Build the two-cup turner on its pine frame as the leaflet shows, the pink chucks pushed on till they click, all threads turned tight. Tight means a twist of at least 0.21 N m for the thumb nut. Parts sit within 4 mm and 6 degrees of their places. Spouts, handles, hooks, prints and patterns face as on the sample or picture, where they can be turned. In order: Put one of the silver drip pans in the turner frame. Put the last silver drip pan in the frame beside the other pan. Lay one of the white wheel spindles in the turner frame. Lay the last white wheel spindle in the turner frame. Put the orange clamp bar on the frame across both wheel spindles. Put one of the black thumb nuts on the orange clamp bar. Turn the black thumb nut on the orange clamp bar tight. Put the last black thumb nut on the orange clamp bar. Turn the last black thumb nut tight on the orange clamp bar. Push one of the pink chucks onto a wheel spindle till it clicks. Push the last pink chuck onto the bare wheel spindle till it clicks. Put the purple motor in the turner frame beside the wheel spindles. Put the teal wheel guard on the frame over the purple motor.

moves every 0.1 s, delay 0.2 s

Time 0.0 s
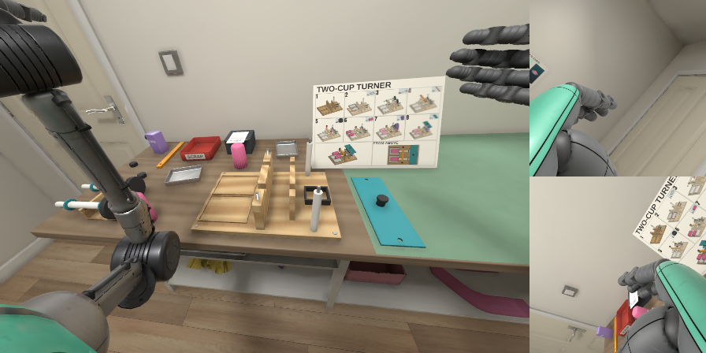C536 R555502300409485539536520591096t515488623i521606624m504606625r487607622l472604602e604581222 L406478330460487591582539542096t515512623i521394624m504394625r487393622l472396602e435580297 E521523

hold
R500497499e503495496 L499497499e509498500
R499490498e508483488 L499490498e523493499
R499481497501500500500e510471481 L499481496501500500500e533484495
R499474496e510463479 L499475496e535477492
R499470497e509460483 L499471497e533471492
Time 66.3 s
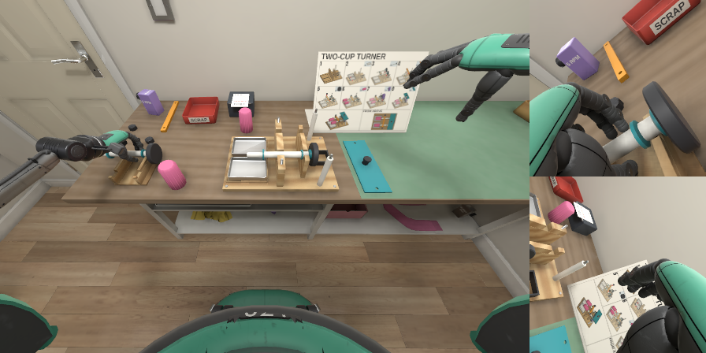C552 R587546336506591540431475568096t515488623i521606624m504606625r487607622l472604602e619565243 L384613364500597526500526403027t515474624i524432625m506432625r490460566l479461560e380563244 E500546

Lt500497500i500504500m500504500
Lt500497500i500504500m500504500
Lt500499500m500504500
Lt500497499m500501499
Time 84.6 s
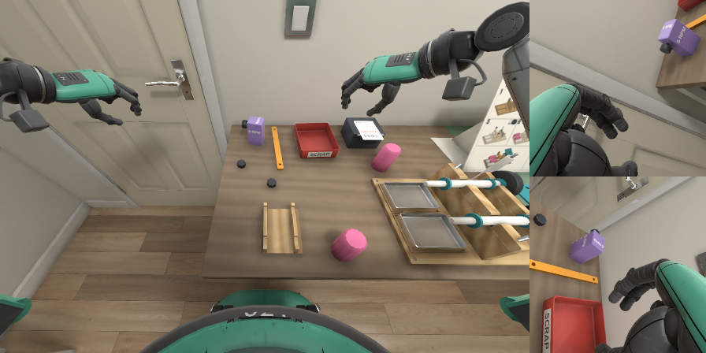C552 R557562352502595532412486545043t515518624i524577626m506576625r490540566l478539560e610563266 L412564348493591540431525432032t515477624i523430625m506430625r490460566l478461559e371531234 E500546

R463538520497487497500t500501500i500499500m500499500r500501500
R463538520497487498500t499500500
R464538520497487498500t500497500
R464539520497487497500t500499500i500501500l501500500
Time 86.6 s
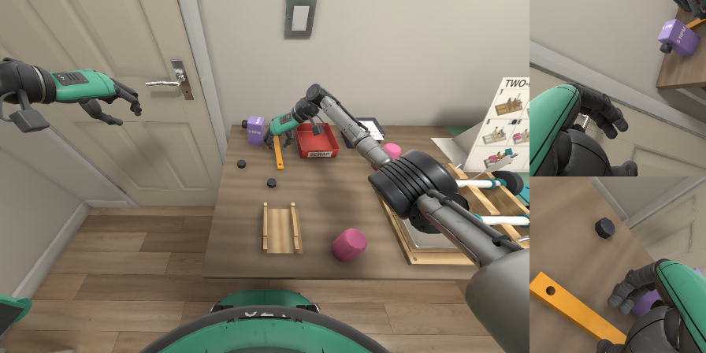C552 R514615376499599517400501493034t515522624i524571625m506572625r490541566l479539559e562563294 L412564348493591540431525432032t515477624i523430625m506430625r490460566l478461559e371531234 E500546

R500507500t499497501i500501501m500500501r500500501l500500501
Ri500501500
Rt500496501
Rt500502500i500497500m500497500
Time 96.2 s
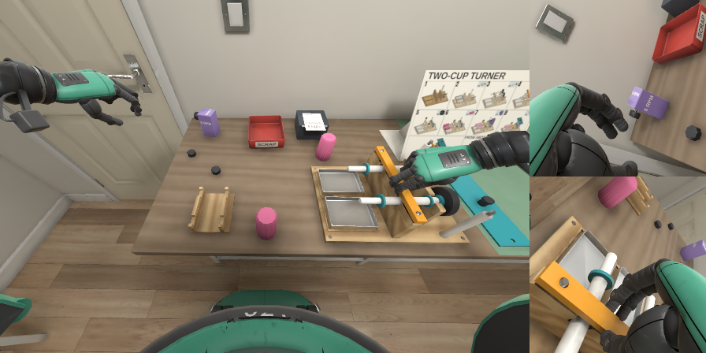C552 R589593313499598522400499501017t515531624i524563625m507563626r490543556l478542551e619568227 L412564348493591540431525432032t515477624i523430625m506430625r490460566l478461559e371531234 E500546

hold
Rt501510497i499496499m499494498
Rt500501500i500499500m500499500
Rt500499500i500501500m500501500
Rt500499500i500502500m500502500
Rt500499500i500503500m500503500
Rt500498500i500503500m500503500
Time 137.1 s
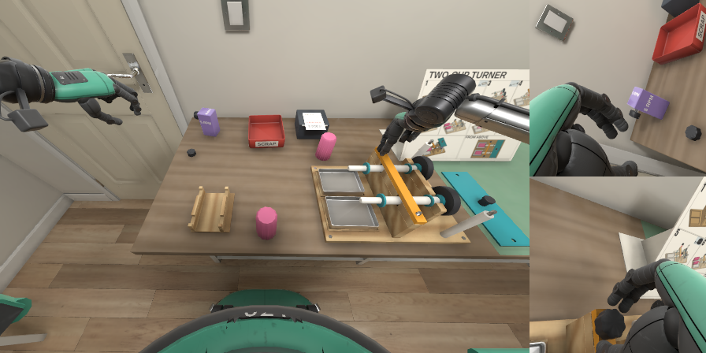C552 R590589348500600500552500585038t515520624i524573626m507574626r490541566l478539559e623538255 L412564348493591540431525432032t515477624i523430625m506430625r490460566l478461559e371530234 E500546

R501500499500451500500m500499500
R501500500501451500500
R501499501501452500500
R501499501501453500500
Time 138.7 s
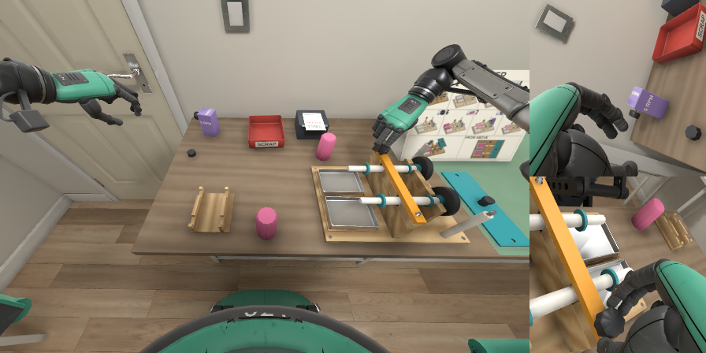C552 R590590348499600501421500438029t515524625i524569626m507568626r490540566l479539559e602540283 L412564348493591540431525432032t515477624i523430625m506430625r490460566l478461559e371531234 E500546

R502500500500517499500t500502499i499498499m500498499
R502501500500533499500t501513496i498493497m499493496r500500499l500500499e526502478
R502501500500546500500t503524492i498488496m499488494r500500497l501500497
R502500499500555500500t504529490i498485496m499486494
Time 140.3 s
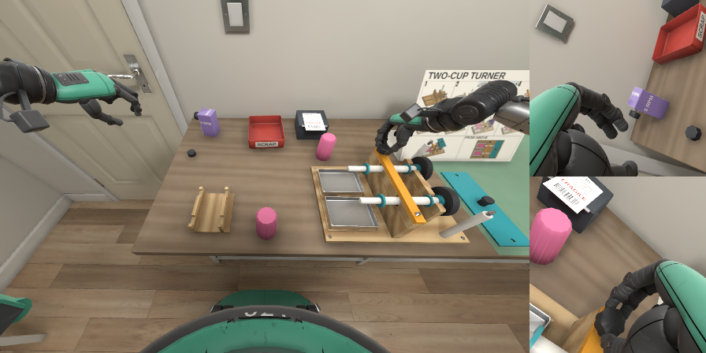C552 R591590348501600499503501600021t514529624i525566625m506564625r490541558l479540552e626536246 L412564348493591540431525432032t515477624i523430625m506430625r490460566l478461559e371531234 E500546

R499499500501534499500t504518495i498489497m500492497
R499499501500519499500t501504499i499498499m500498499
Rt500499500i500501500m500501500
Ri500502500m500502500
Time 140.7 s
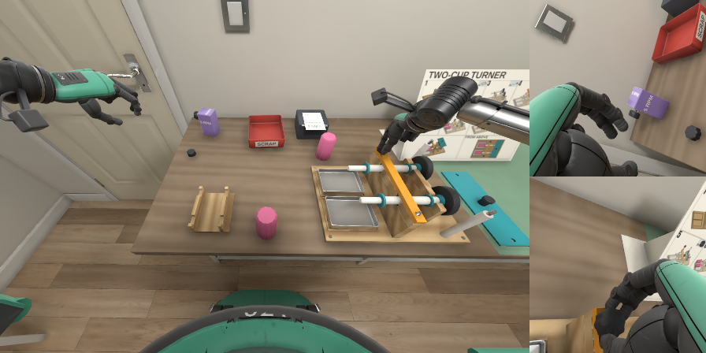C552 R590590348501600501556499583022t514528624i524566625m506564625r490541557l478541551e623538254 L412564348493591540431525432032t515477624i523430625m506430625r490460566l478461559e371531234 E500546

Rt501499500i500503500m500502500
Rt501499500i500503500m500503500
Rt501494500i500506500m500508500r500499502l500499502
Rt502494500m500507500
Rr500499506l500499505
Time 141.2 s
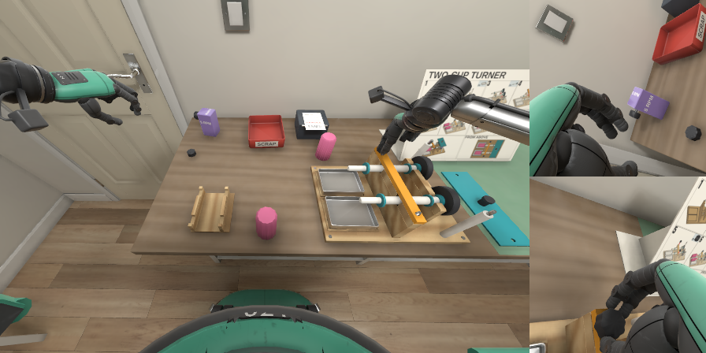C552 R590590348501600500557499582027t513525624i524569625m506567625r490541557l478541551e623538256 L412564348493591540431525432032t515477624i523430625m506430625r490460566l478461559e371530234 E500546

Rt501499500m501501500r500500504l500499503
Ri499500500r500500503
Rr500500502l500500502
Rr500500502
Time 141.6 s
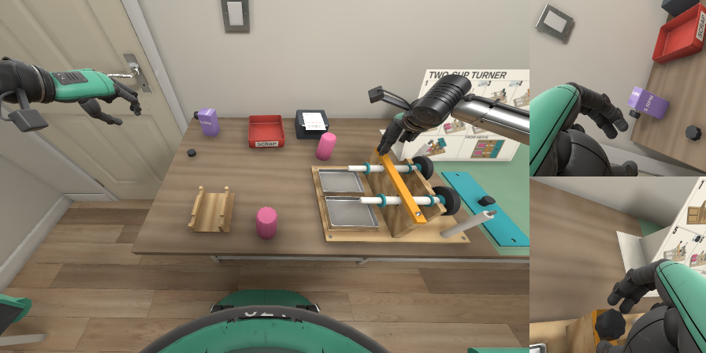C552 R590590348501600500557499582039t515520624i524574625m506573625r490540562l478540556e623538256 L412564348493591540431525432032t515477624i523430625m506430625r490460566l478461559e371531234 E500546

Rr500500502
Rr500500502l501500502
R500500499500497500500r500500502
R500500499500484500500
R500500500499470500500l500500501
R501499500499458500500
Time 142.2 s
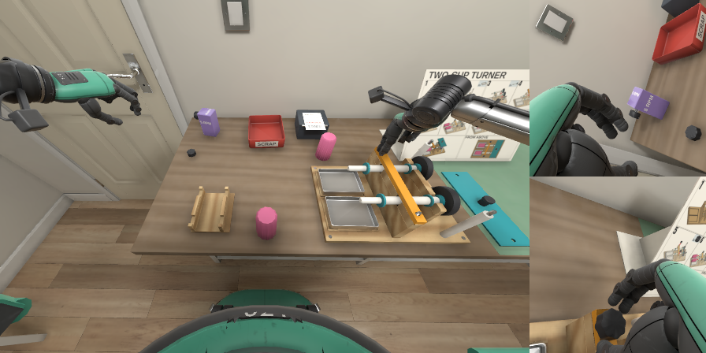C552 R590590348501600500556499583038t515520624i523573625m507573625r490540565l479539559e623538255 L412564348493591540431525432032t515477624i523430625m506430625r490460566l478461559e371531234 E500546

R501499500500451501500
R501499500501450501500
R501499500501452500500
R501499501501453500500
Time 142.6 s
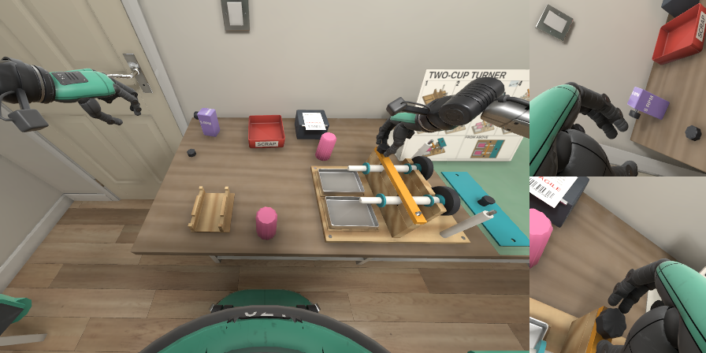C552 R590590348501600498506502600038t515520624i523573625m507573625r490540566l479539559e626536248 L412564348493591540431525432032t515477624i523430625m506430625r490460566l478461559e371531234 E500546

R501500501500453500500
R500500501500452500500e492505525
R500499501499448500500
R500499501500444500500
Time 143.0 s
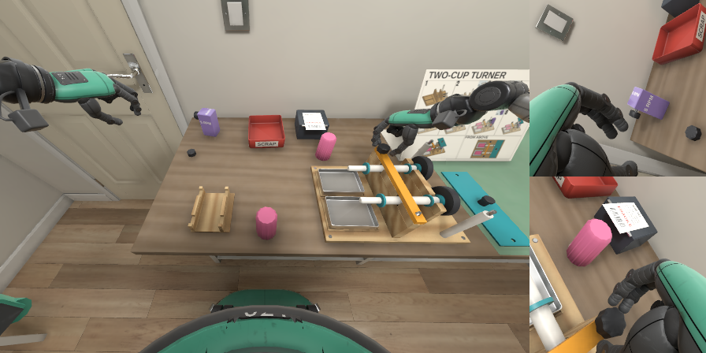C552 R591590348502600499443502582038t515520624i523573625m507573625r490540566l479539560e625537249 L412564348493591540431525432032t515477624i523430625m506430625r490460566l478461559e371531234 E500546

R499500500500442500500e475507549
R499500500499441500500
R499499500499441499500
R499500500499444499500t500502500i500497500m500497500
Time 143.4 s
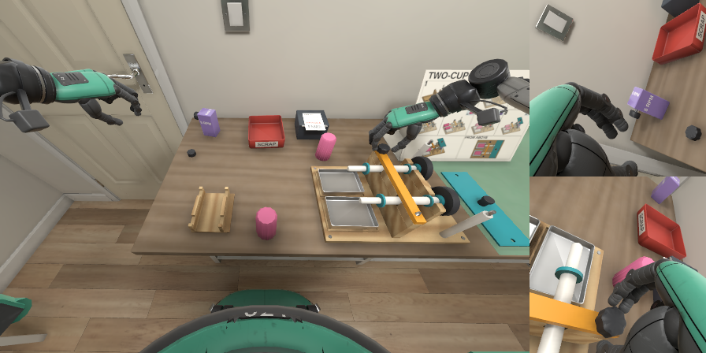C552 R590590348502600500402502519038t515520624i523573625m507573625r490540566l479539560e618540264 L412564348493591540431525432032t515477624i523430625m506430625r490460566l478461559e371531234 E500546

R499499500499452499500t500504500i500495500m500495500
R500499499499463499500i500495500
R501499499499479498500t500503500i500495500m500495500
Rt500503500i500495500m500495500
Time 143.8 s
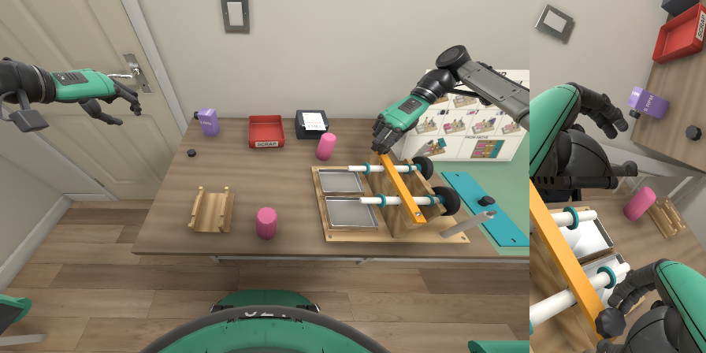C552 R590590348500600500416500446034t515522624i523571625m507571625r490540566l479539560e603540283 L412564348493591540431525432032t515477624i523430625m506430625r490460566l478461559e371531234 E500546

R501500500500499499500i500495500m500495500
Rt500503501i500499500m500501500
Rt500505499i500496499m500497499
Rt501516495i499491497m499491496r500500497l500500498
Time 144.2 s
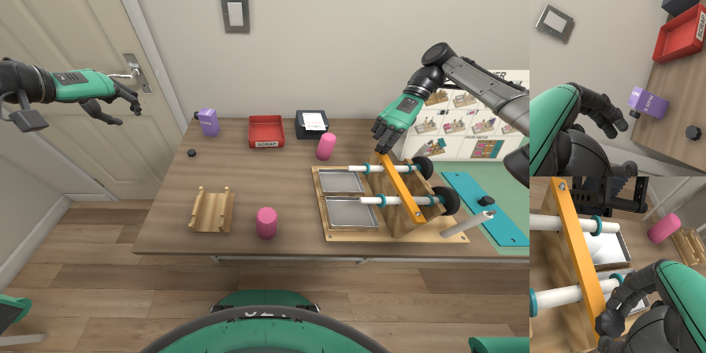C552 R590589348501600500428501431026t515525624i524566626m507566626r490540566l479539560e599540287 L412564348493591540431525432032t515477624i523430625m506430625r490460566l478461559e371531234 E500546

Rt502526491i498485495m499485494l501500497
Rt502527491i498484495m499485494
R500500500500509500500t502527491i498484495m500485494r500500497l501501497e507497495
R501500500500522500500
R501500500501537500500t502527490r500500497l500500498
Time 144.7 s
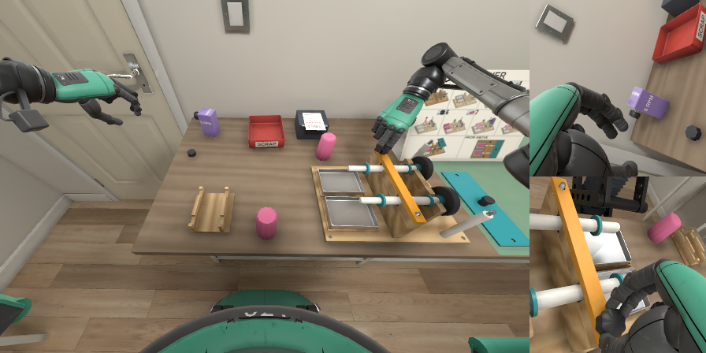C552 R590590348501600500427501432023t516527624i524565625m506565625r490540563l479539557e599540287 L412564348493591540431525432032t515477624i523430625m506430625r490460566l478461559e371531234 E500546

R501501500501549500500t503527490m499485494r500500497l500500498
R502501500501556501500
R502500500501558501500t504527490r500501497l500501498e538497448
R502500500501558501500
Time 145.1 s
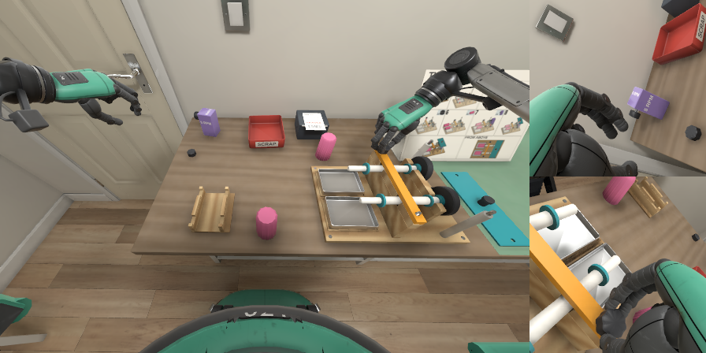C552 R590590348502600500402502480022t515527624i525564625m507565625r491540560l479540554e609541277 L412564348493591540431525432032t515477624i523430625m506430625r490460566l478461559e371531234 E500546

R502501500501559501500
R501501500502556501500r499501499l500501498
R501501500502552501500
R501501500501549501500
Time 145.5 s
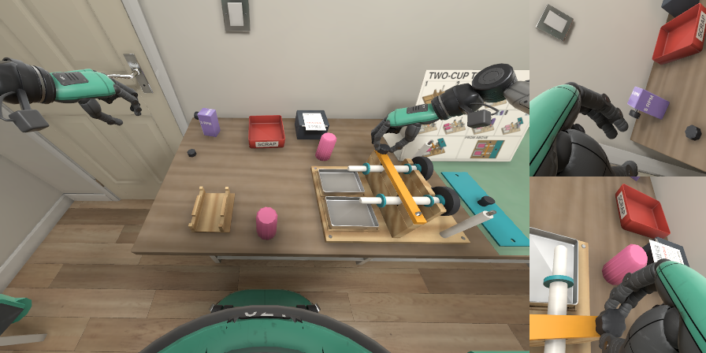C552 R590590348502600499418502558022t515528624i525564625m507566625r491541557l479541552e622539257 L412564348493591540431525432032t515477624i523430625m506430625r490460566l478461559e372531234 E500546

R501501500501548500500t504527490r500501499
R501501500500547500500
R501501500500548500500
R501501500501551500500
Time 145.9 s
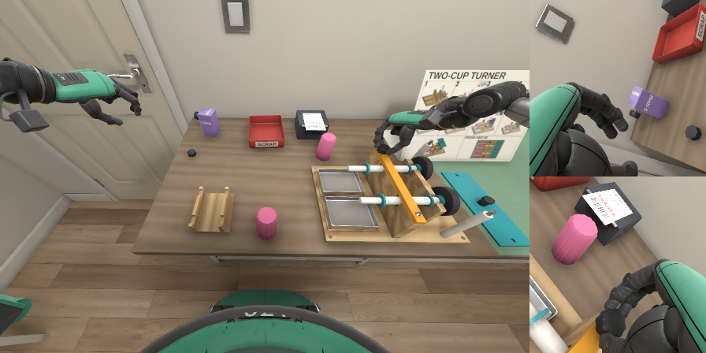C552 R590590348501600500474501597022t515528624i525564625m507566625r490542556l478542551e626536246 L412564348493591540431525432032t515477624i523430625m506430625r490460566l478461559e372531234 E500546

R501501500501549500500e494503520
R501501500501542500500
R501500500500530500500t502514496i498492498m499492497
R501500500500515500500t499500500i500501500m500500501
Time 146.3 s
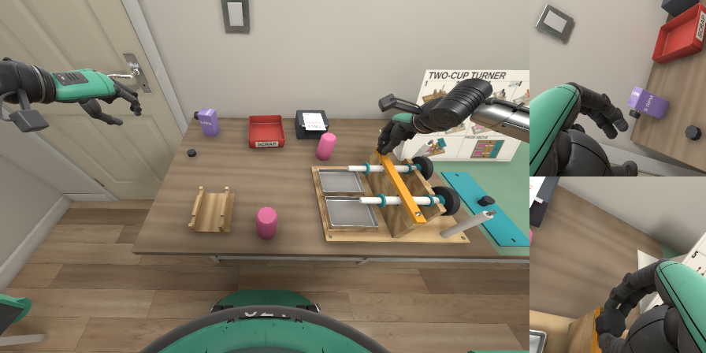C552 R590590348501600500540499592022t516528624i525564625m507565625r490542556l478542551e625537250 L412564348493591540431525432032t515477624i523430625m506430625r490460566l478461559e372531234 E500546

Rt500499500m500501500
Rt500499500i500502500m500502500
Rt500499500i500502500m500503500
Rt500499500i500503500m500503500
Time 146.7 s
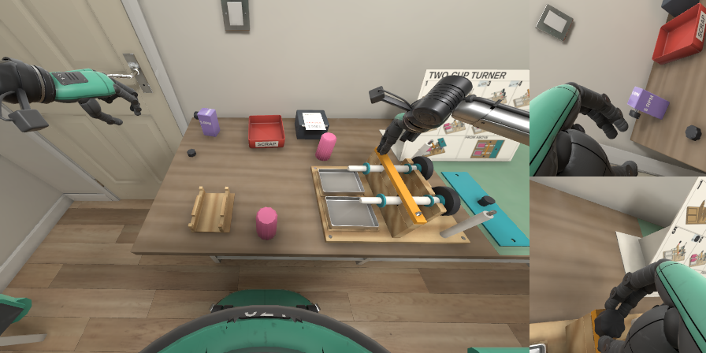C552 R590590348501600501557499582026t515525624i525566625m507566626r490542556l478542551e623538255 L412564348493591540431525432032t515477624i523430625m506430625r490460566l478461559e371531234 E500546

Rt500495500i500507500m500506500r500500503l500499503
Rt499494500i499506500r500499504
Rt499496500r500497504l501498506
Rt500499500r500499505l500499504
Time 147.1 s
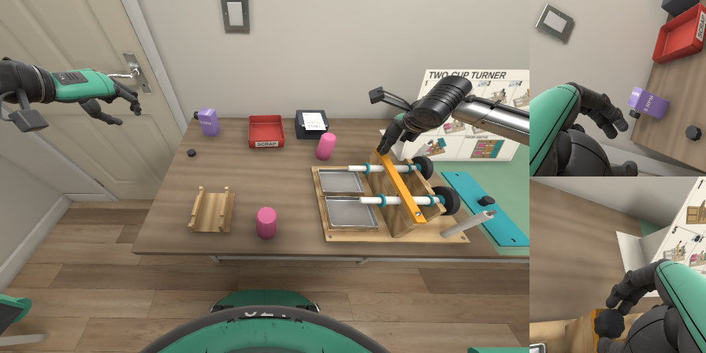C552 R591590348501600501557499582034t516522624i525571626m507571626r490542557l478541552e623538255 L412564348493591540431525432032t515477624i523430625m506430625r490460566l478461559e371531234 E500546

Rt500501500l500500503
Rr500500504l500500502
Rr500500502
Rr500500502
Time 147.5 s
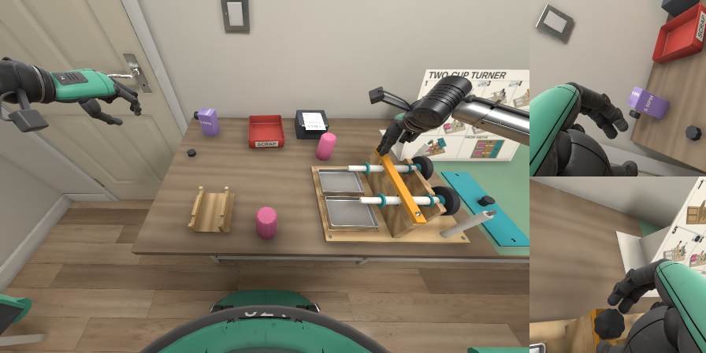C552 R590590348501600501557499582038t515520624i524573626m507573626r490541563l478540557e623538255 L412564348493591540431525432032t515477624i523430625m506430625r490460566l478461559e371531234 E500546

Rr500500502l500500501
R500500500500493500500
R500500500500480499500
R500500499499466499500
R501500499499455500500l501499501
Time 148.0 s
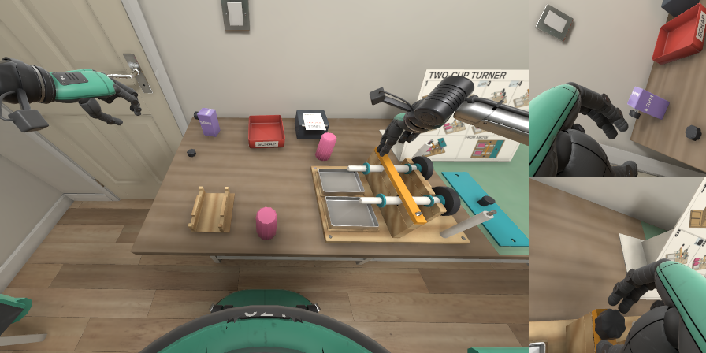C552 R590590348501600500551499586038t515520624i524573626m507573626r490540566l478540559e623538255 L412564348493591540431525432032t515477624i523430625m506430625r490460566l478461559e371531234 E500546

R501499500500451500500
R501499500501451500500
R501499500501453500500
R501499501500454501500
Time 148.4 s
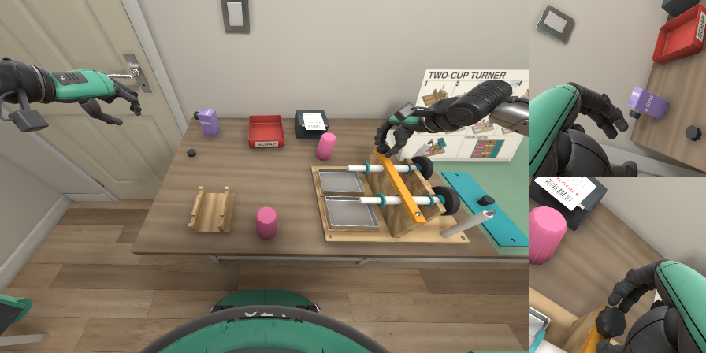C552 R590590348502600500492501600038t515520624i524573626m507573626r490540566l479539560e626536247 L412564348493591540431525432032t515477624i523430625m506430625r490460566l478461559e371531234 E500546

R500499501500454501500
R500500501500452500500e492504525
R500500501500447499500
R500499501500444499500
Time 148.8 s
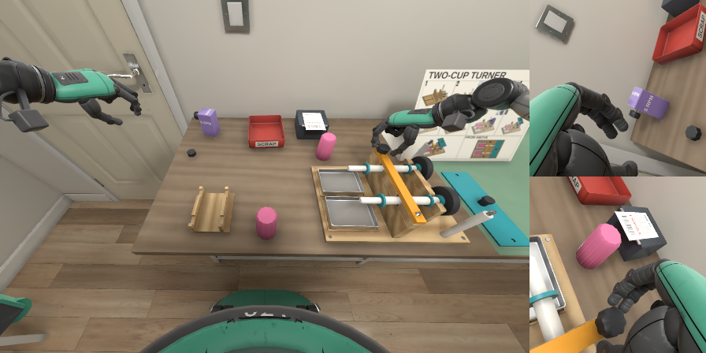C552 R591590348501600500433501574038t515520624i524573626m507573626r490540566l479539560e625537249 L412564348493591540431525432032t515477624i523430625m506430625r490460566l478461559e371531234 E500546

R499499501500442500500
R499499500499442500500
R499500500499442499500e461499552
R499500500499445498500t500504500i500495500m500495500
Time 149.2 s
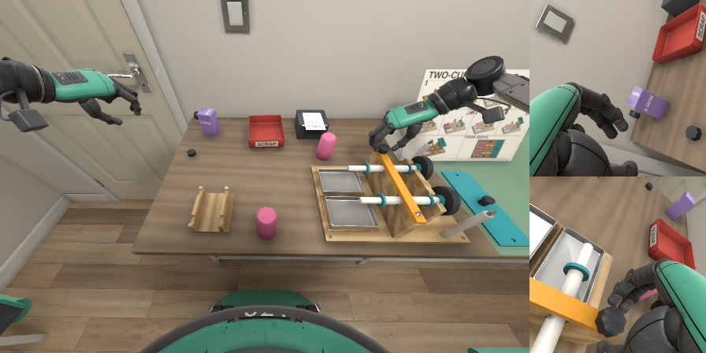C552 R591590348501600502400501504038t515520624i524573626m507573626r490540566l479539560e618540265 L412564348493591540431525432032t515477624i523430625m506430625r490460566l478461559e371530234 E500546

R499499500500453498500t500505500m500494500
R499499499499466499500i500494500m500494500
R501500499499482499500t500504500i500494500m500494500
Rt500504500i500494500m500494500
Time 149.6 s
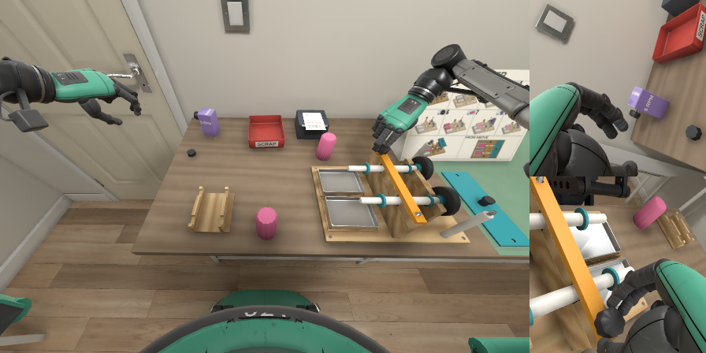C552 R590590348500600502422501438030t515524624i524569626m507569626r490540566l479539560e603540283 L412564348493591540431525432032t515477624i523430625m506430625r490460566l478461559e372531234 E500546

R501500500i500499499m500499499
Ri499497499m500497498
Rt501514496i498492497m499492496r500500498l500500498
Rt502524492i498486496m499486495r500500497
R501500500500505499500t503528490i498483495m499484494l501500497
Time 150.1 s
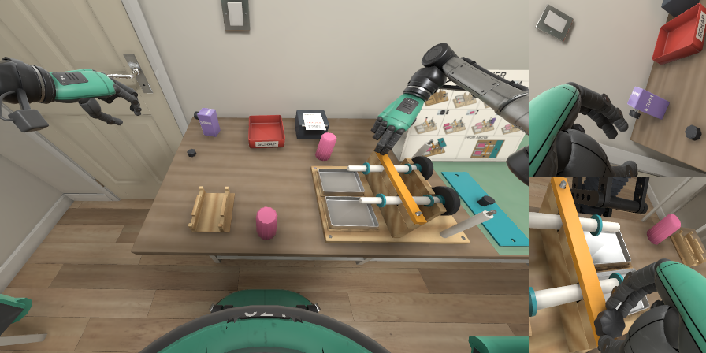C552 R590590348500600501428501431026t515526625i524567625m507567626r490540566l479539560e599539286 L412564348493591540431525432032t515477624i523430625m506430625r490460566l478461559e371531234 E500546

R501500500500518500500m499484493r500500497
R501500500500533500500r500500497l501501497
R502500500500546500500m500484494r500500497e535502466
R502500500501554501500t503527490m500485494r500500497l500500498
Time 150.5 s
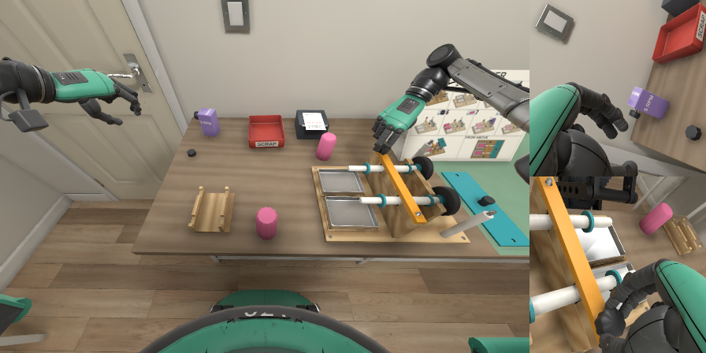C552 R590590348501600501418501443022t515528624i525565625m505565625r490540563l479539557e601540285 L412564348493591540431525432032t515477624i523430625m506430625r490460566l478461559e372531234 E500546

R502500499501558501500r500500497l500500498
R502500499500559501500
R502500500500559501500
R502500500501558501500r500501498l500501498
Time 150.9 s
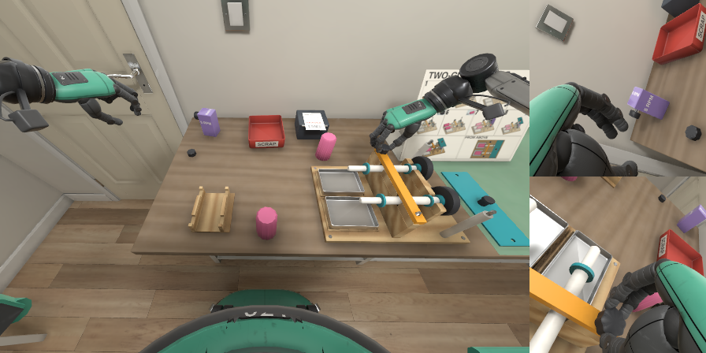C552 R590590348502600500401502514022t515528624i525565625m505565625r490540559l479540554e616541269 L412564348493591540431525432032t515477624i523430625m506430625r490460566l478461559e371531234 E500546

R501500499501554501500
R501500499501550501500
R501500500501548501500i496483495r499501499l500501499
R501500500500547501500
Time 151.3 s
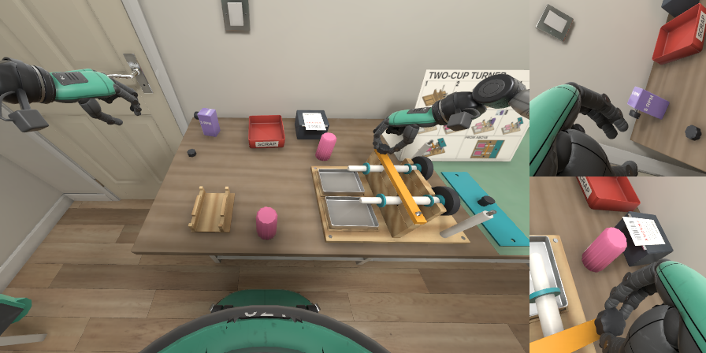C552 R591590348501600499439501580022t515529624i525566625m505565625r491541557l479541552e625538251 L412564348493591540431525432032t515477624i523430625m506430625r490460566l478461559e372531234 E500546

R501500500500547501500e501495499
R501500500500549501500i497483494r500502499
R501500500500549500500
R501500500500544500500
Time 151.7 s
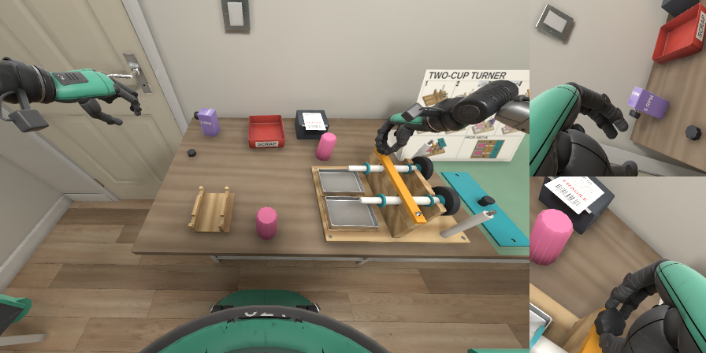C552 R591590348500600499502501600022t516528624i524566626m505565625r490541557l478541551e626536246 L412564348493591540431525432032t515477624i523430625m506430625r490460566l478461559e372531234 E500546

R501500500500536500500t501519494i498488497m501490497
R501500500500521500500t500506498i499497499m500497499r500499500
Rt500500499i500501500m500501500
R501500500t500499500i500502500m499502500
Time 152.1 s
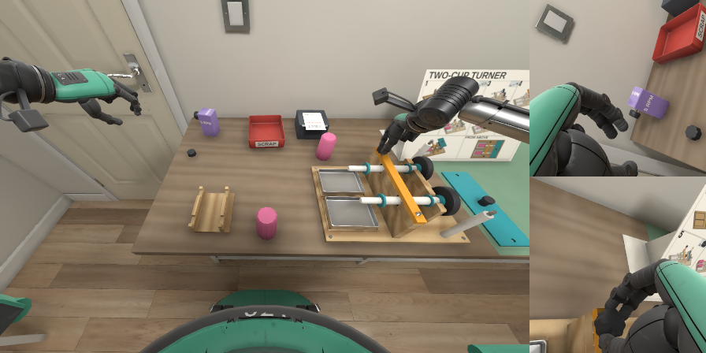C552 R591590348499600500556500583022t515527624i525565626m505564625r490543556l478541551e624537254 L412564348493591540431525432032t515477624i523430625m506430625r490460566l478461559e372531234 E500546

Rt500499500i500503500m500502500
Rt500499500i499503500m500503500
Rt500496500i499506500m500506500r500499502l500499501
Rt499495500m501506500r500497503l501497503
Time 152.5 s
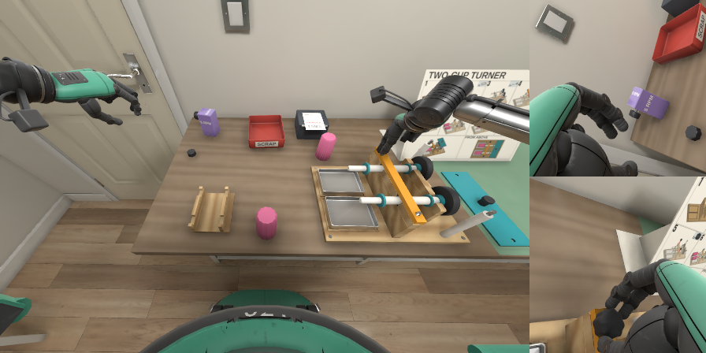C552 R591590348500600500558500582028t516524624i525568626m505566625r490542556l478541551e623538255 L412564348493591540431525432032t515477624i523430625m506430625r490460566l478461559e371531234 E500546

Rm501505500r500499506l500498505
Rt500498501
Rr500500503l500500503
Rt500501500r500500502l500501503
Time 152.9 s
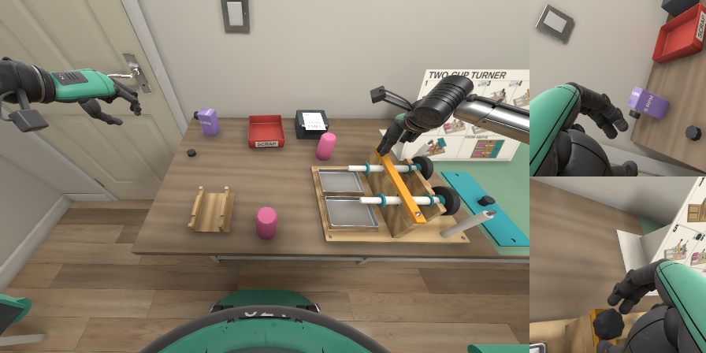C552 R591590348500600500558500582038t515520624i524573626m506573625r490540560l478539554e623537255 L412564348493591540431525432032t515477624i523430625m506430625r490460566l478461559e371531234 E500546

Rr500500502
Rr500500502l501500502
Rr500500502
R500499500500497500500r500500502l501500501
R500500500500485500500l500500501
R500500500501472500500
